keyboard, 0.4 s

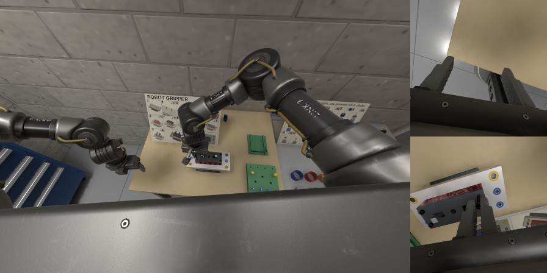R -42 645 270, 0 100 0, -99 0 15, 8. L -334 643 198, 0 100 0, 100 0 6, 76. Base. Camera 794, 0 86 51, 100 0 0

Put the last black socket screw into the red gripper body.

R> f2 x8
